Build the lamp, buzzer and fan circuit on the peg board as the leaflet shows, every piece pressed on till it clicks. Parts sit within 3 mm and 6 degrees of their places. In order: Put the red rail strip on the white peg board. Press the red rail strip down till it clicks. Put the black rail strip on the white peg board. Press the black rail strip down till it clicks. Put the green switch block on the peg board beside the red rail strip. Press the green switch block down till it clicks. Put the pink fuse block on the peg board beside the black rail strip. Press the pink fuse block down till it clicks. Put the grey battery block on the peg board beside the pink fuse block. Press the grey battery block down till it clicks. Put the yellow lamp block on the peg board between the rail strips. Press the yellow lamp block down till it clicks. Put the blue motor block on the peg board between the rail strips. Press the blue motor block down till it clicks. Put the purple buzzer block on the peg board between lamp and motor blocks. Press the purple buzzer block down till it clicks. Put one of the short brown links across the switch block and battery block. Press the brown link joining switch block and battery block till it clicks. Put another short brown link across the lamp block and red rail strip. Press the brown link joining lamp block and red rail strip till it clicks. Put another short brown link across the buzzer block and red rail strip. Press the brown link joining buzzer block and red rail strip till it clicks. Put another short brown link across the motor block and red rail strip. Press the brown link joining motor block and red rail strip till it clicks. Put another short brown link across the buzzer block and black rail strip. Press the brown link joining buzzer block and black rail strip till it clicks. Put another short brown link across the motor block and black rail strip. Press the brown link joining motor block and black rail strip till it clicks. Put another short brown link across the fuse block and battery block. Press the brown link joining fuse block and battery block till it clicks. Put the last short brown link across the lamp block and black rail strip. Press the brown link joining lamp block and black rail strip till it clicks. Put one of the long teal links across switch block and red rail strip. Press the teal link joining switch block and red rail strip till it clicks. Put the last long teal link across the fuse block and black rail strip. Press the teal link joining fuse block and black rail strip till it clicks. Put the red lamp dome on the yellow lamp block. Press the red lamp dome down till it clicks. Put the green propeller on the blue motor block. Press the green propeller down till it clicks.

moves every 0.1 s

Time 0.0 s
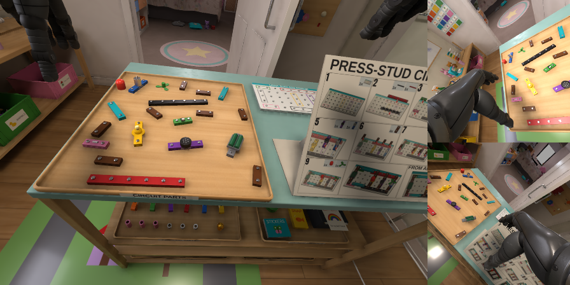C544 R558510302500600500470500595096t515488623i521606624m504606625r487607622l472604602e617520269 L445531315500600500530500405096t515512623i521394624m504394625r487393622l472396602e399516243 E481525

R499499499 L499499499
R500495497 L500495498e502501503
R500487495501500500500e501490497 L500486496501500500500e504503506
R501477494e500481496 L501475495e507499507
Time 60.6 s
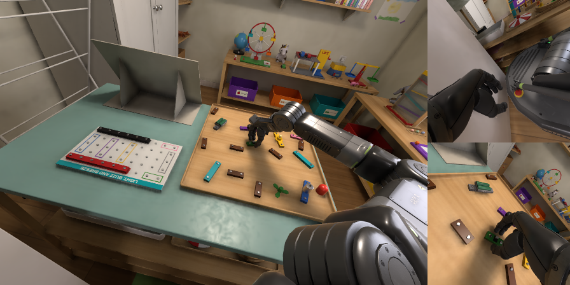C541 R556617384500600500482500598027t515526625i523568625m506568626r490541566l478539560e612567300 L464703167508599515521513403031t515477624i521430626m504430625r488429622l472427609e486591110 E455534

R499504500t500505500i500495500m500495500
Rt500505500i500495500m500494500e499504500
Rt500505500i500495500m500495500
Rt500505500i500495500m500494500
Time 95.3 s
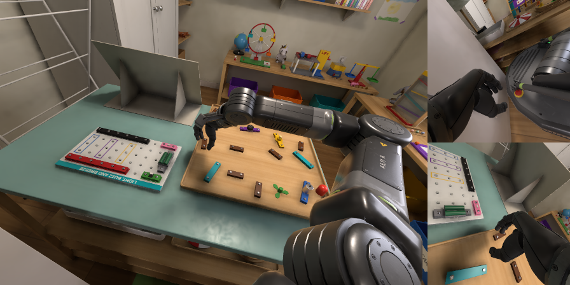C541 R504603361499600500443499582043t515518624i523575625m506575625r490540566l479540559e596555321 L464703168508599515521513403031t515477624i521430626m504430625r488429622l472427609e486591111 E455534

R549500521499537499500e514509487
R548500521500536499500e511509488
R549500522500537499500e508507490
R549499521500537499500e506504493
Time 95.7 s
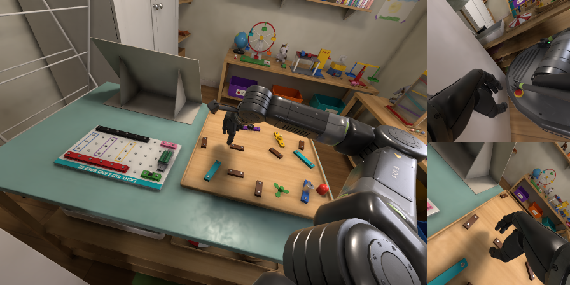C541 R528602370499600500498500600043t515518624i523575625m506575625r490540566l479540559e602557315 L464702167508599515521513403031t515477624i521430626m504430625r488429622l472427609e486590110 E455534

R549500521499537499500e503502495
R549500521499537499500e501501498
R548500522500537499500e499499500
R548500521500537499500e498499502
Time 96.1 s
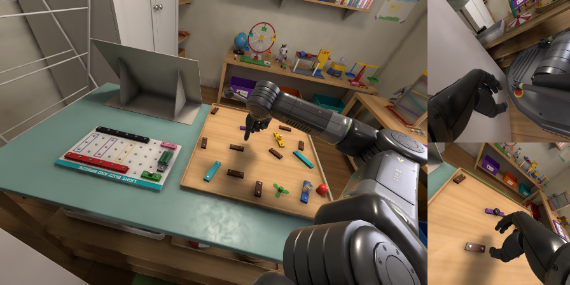C541 R548603379499600500549500587043t515518624i523575625m506575625r490540566l479540559e602559314 L464703167508599515521513403031t515477624i521430626m504430625r488429622l472427609e486591110 E455534

R548500521500537499500
R548500521500537499500
R545500520500536500500
R537499517500536500500
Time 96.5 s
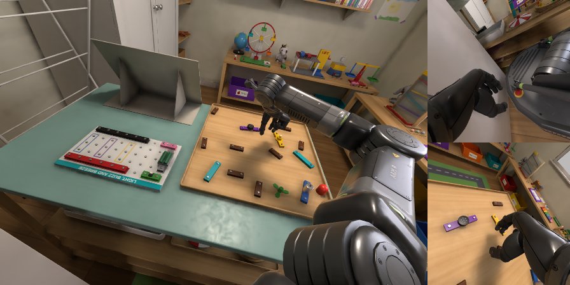C541 R568603388499600500586501551043t515518624i523575625m506575625r490540566l479540559e600557316 L464703167508599515521513403031t515477624i521430626m504430625r488429622l472427609e486591110 E455534

R531499514499536499500
R529501513499529499500
R531502514500521499500
R527506511501512500500
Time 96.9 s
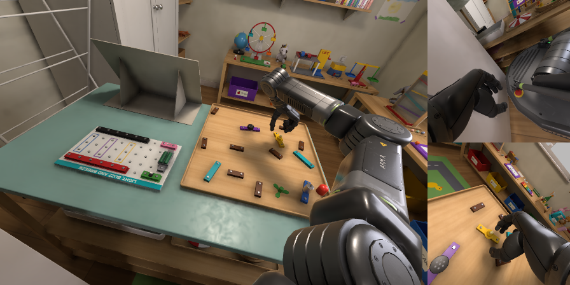C541 R582604393500600499599500510043t515518624i523575625m506575625r490540566l479540559e595554321 L464703167508599515521513403031t515477624i521430626m504430625r488429622l472427609e486591110 E455534

R516508507
R508507503
hold
hold
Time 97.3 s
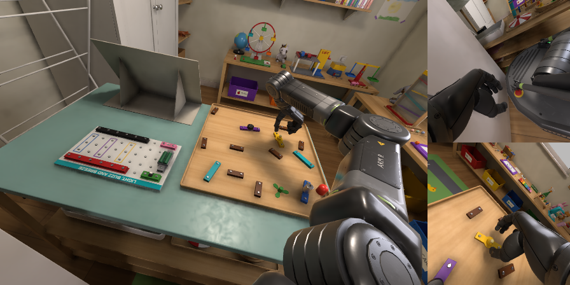C541 R587606395499600500600501507043t515518624i523575625m506575625r490540566l479540559e594555322 L464703167508599515521513403031t515477624i521430626m504430625r488429622l472427609e486591110 E455534

hold
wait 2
R498498501
hold
hold
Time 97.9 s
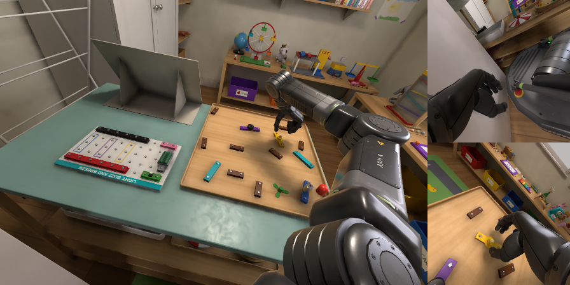C541 R587606396499600500600501507043t515518624i523575625m506575625r490540566l479540559e594555322 L464703167508599515521513403031t515477624i521430626m504430625r488429622l472427609e486591110 E455534

hold
R500505498499500499500
R500512497
R500519497
R499521498
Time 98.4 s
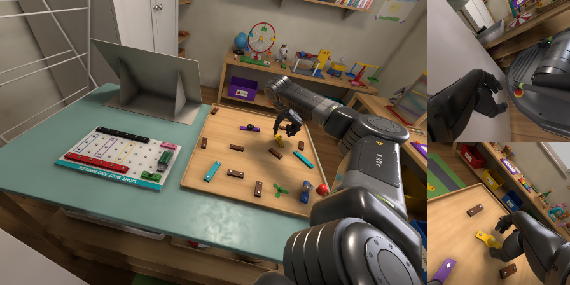C541 R587611395500600499600500507043t515518624i523575625m506575625r490540566l479540559e594555322 L464703167508599515521513403031t515477624i521430626m504430625r488429622l472427609e486591110 E455534

R499518499
R499514500t500502500i500497500m501497500
R499508500t500505500i500495500m501495500
R499503500i500495500m500495500
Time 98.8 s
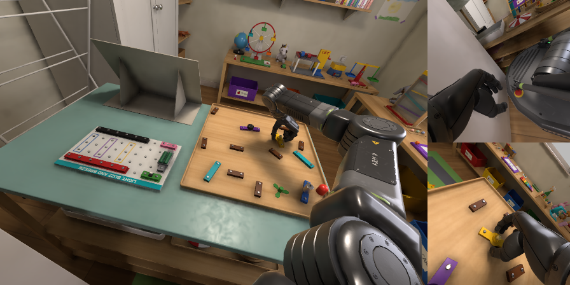C541 R587617394500600499600500507038t515519624i523573625m507573625r490540566l479540559e594556322 L464703167508599515521513403031t515477624i521430626m504430625r488429622l472427609e486591110 E455534

Rt500504500i500495500m500495500
Rt500504500i500495500m500495500
Ri500495500m500495500
Rt500499500i500499500m500494500
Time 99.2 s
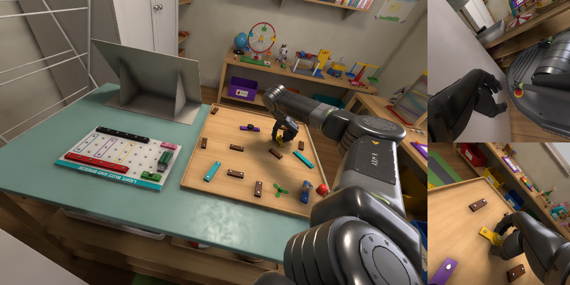C541 R587618394500600499600500507030t515523624i524568626m506567626r490540566l479540559e594556322 L464703167508599515521513403031t515477624i521430626m504430625r488429622l472427609e486591110 E455534

Rt500504499i500498499m500498499
Rt501512498i499494499m500496498r500501498l500500498
Rt501517496i499493498m500496497r500500497
Rt501515497m500495498l501500497
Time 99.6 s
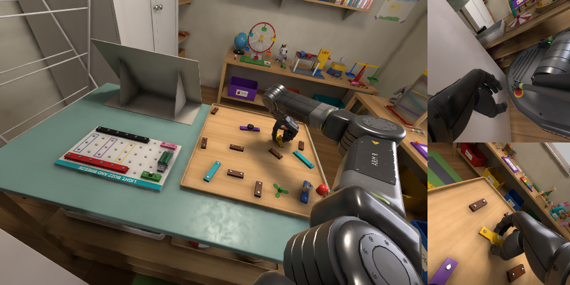C541 R587617394500600499600500507028t515524624i523567626m506566625r490540564l479540558e594556322 L464703167508599515521513403031t515477624i521430626m504430625r488429622l472427609e486591110 E455534

Rt501515497i499491498m499493498r500500497
Rr500500497l501500498
Ri499491498r500500497l500500498
R499494500t502516496r500500497l500500498
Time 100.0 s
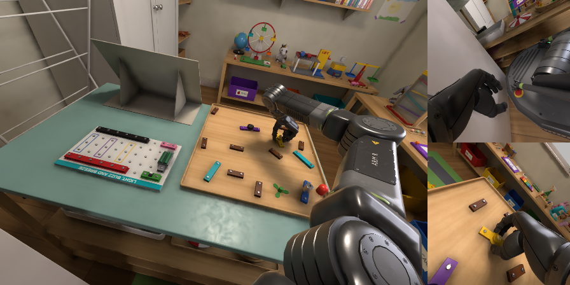C541 R587617394500600500600500507027t515524624i524567626m506565625r490540561l479540556e594556322 L464703167508599515521513403031t515477624i521430626m504430625r488429622l472427609e486591110 E455534

R498483500l500500498
R489471497t502517495i499490497m500492497r500501497l500501498
R472463493501498500500t501515496m500492497l500501498
R461468490501490500500l500501498
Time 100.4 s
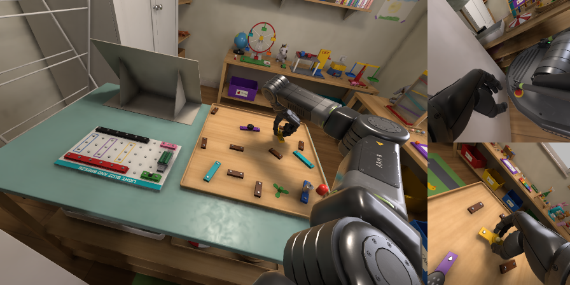C541 R582607393500600500600500508021t515528624i524565625m506563625r491541558l479541553e594555322 L464703167508599515521513403031t515477624i521430626m504430625r488429622l472427609e486591110 E455534

R462482491500477500500t501517495i498490497m500492497r499501499
R460494490499468500500t502518495i498490497m500492497l500501499
R452499487500464499500r499501499
R443499485500464500500r500501499
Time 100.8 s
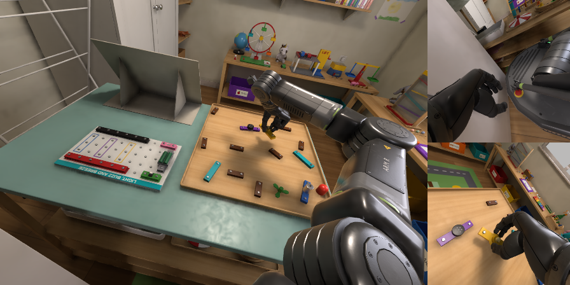C541 R565603389500600500589500546021t515528624i524564625m506563625r490541557l478542551e597555320 L464703167508599515521513403031t515477624i521430626m504430625r488429622l472427609e486591110 E455534

R437499484500464500500
R434499483499464500500
R435499483500464500500
R436500483500464500500
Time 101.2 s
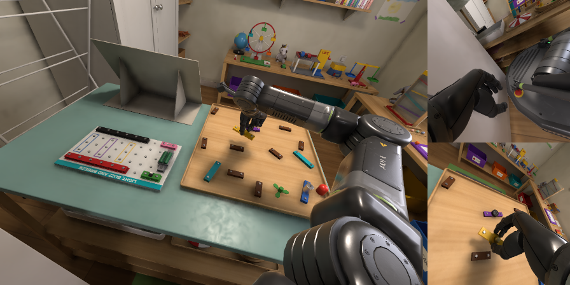C541 R543603382501600500560499580021t515528624i524564625m506563625r490542556l478542551e594555322 L464703167508599515521513403031t515477624i521430626m504430625r488429622l472427609e486591110 E455534

R435500483500464501500
R435499483499464501500e483493513
R435499484499465500500e482492514
R436499484500465500500e477491515
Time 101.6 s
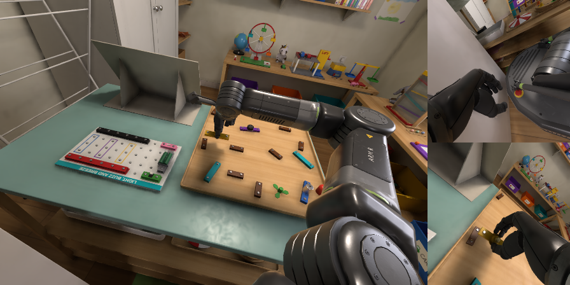C541 R513603375500600500505500600021t515528624i524564625m506563625r490542556l478542551e587553327 L464703168508599515521513403031t515477624i521430626m504430625r488429622l472427609e486591111 E455534

R435500483500464500500e475492515
R435498483500464501500
R435499483500464501500
R435500484500464501500
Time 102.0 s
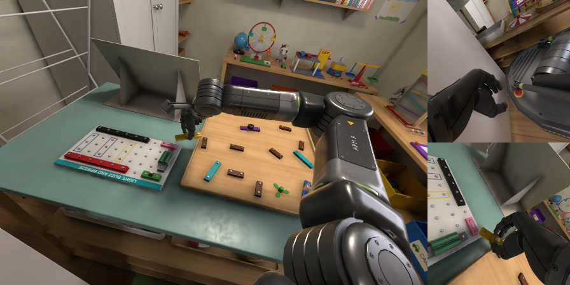C541 R490603368501600500461500592021t515528624i524564625m506563625r490542556l478542551e576549333 L464702167508599515521513403031t515477624i521430626m504430625r488429622l472427609e486590110 E455534

R436500484500465501500
R435499484499464501500e457493513
R437499485500464500500e455493511
R445499487500465500500
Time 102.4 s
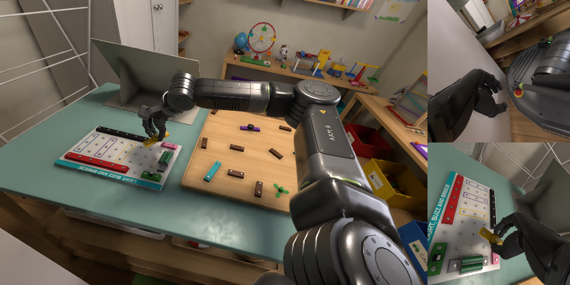C541 R461603360501600500417501555021t515528624i524564625m506563625r490542556l478542551e559547339 L464703167508599515521513403031t515477624i521430626m504430625r488429622l472427609e487591110 E455534

R455501489500465501500
R461504491500471501500
R461509492500482501500
R466514492499492501500
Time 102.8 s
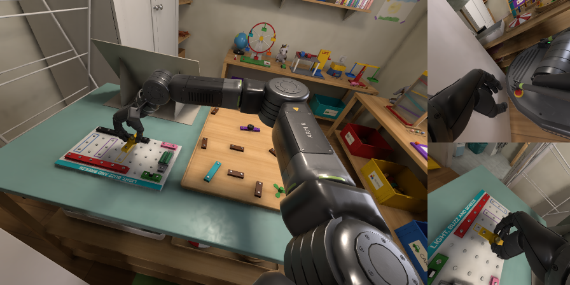C541 R443605355500600500402500519021t515528624i524564625m506563625r490542556l478542551e543549340 L464703167508599515521513403031t515477624i521430626m504430625r488429622l472427609e486591110 E455534

R481519496500497500500e481506500
R494515499
R500507501
R500502500
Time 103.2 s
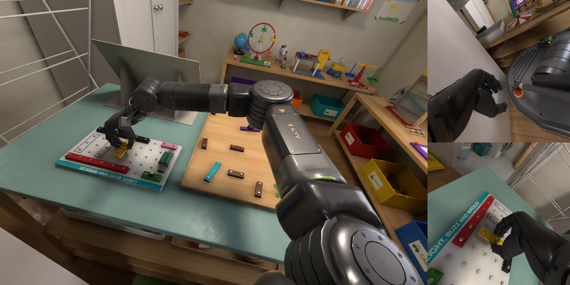C541 R438611354500600500401500516021t515528624i524564625m506563625r490542556l478542551e538551341 L464703167508599515521513403031t515477624i521430626m504430625r488429622l472427609e487591110 E455534

hold
hold
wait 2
R501499500
hold
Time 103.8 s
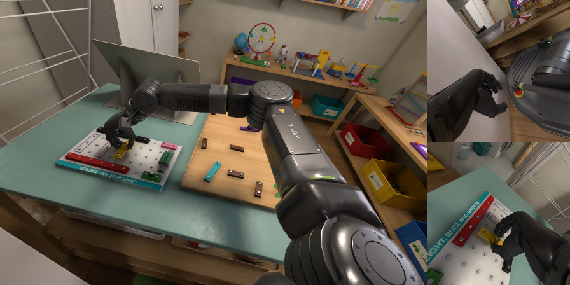C541 R438611354500600500401500516021t515528624i524564625m506563625r490542556l478542551e538551341 L464703167508599515521513403031t515477624i521430626m504430625r488429622l472427609e487591110 E455534

hold
hold
R498502503497499494500t501519494r500501500
R496504504494497489500
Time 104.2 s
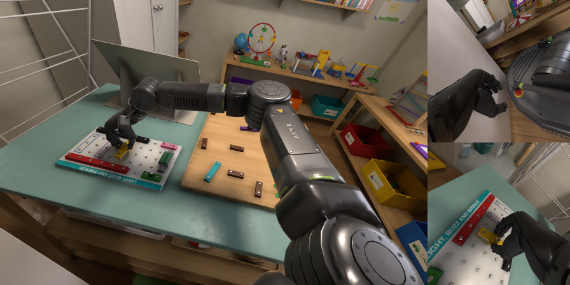C541 R438611355503600499401503516021t515528624i524564625m506563625r490542556l478542551e537551341 L464703167508599515521513403031t515477624i521430626m504430625r488429622l472427609e486591110 E455534

R495507502495497491500
R498509501
R500508500
R501505500
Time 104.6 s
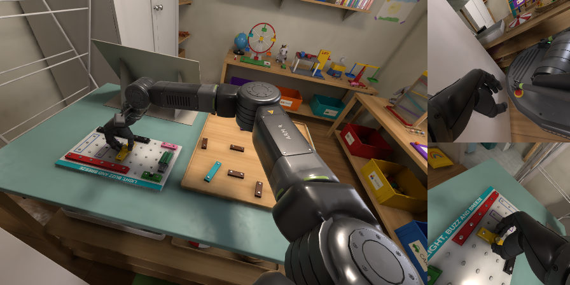C541 R437615355511599495401511513021t515528624i524564625m506563625r490543556l478542551e531553340 L464703167508599515521513403031t515477624i521430626m504430625r488429622l472427609e487591110 E455534

R500504500
R500505500
R500506500
R500507501
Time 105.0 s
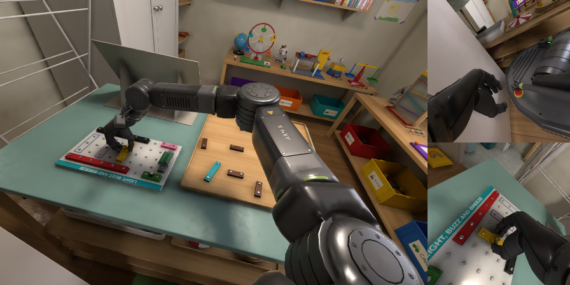C541 R437615355511599495401511513021t515528624i524564625m506563625r490543556l478542551e531554340 L464703168508598515521513403031t515477624i521430626m504430625r488429622l472427609e486591111 E455534

hold
hold
R499502502499501500500
R498499504500503500500
hold
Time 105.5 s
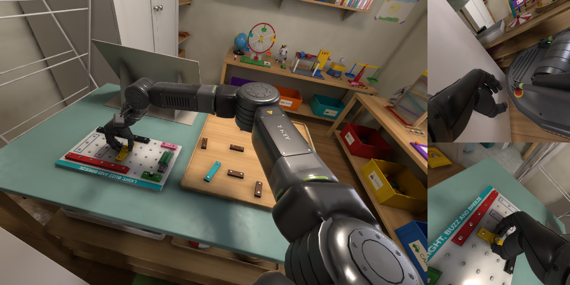C541 R437615355511599495402512515021t516527624i524564625m506562624r490543556l478542551e531553340 L464703167508598515521513403031t515477624i521430626m504430625r488429622l472427609e486591111 E455534

R498501503
R498503503
R498505502
R498506502500500500500
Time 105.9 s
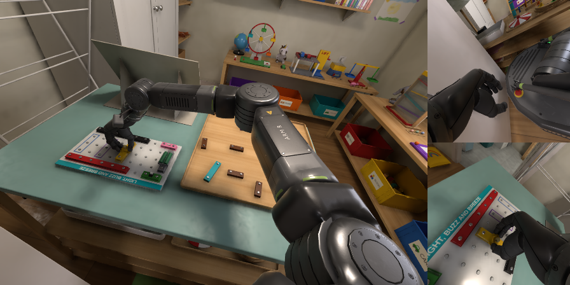C541 R437615356511599495402511515021t515527624i524563625m506562624r490543556l478542551e530554341 L464703168508598515521513403031t515477624i521430626m504430625r488429622l472427609e486591111 E455534

hold
R499506502
hold
hold
R498502501500498501500
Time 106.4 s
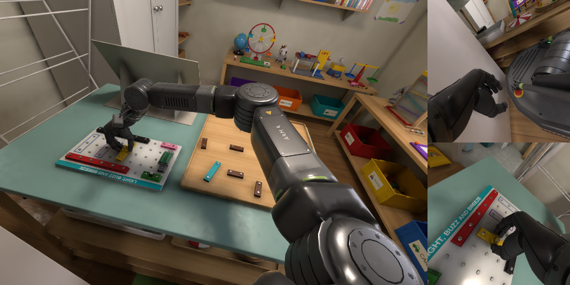C541 R437615356511599495402512515021t515526624i523563625m506561624r490543556l478542551e530554341 L464703168508598515521513403031t515477624i521430626m504430625r488429622l472427609e486591111 E455534

R498498500499495501500
R498499500
R498501501
R498503500t500520494i499492498m500495498
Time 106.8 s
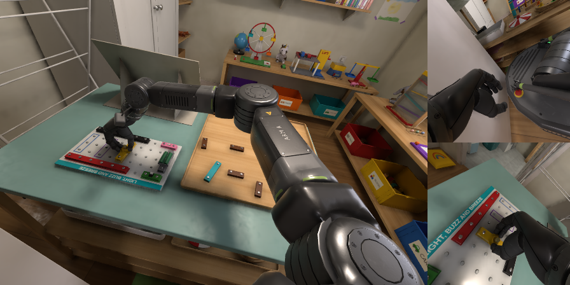C541 R437615355511599494401512511021t516526624i523563625m506561624r490543556l478542551e530554340 L464703167508599515521513403031t515477624i521430626m504430625r488429622l472427609e486591110 E455534

R498505500
R498506501
R498507501
hold
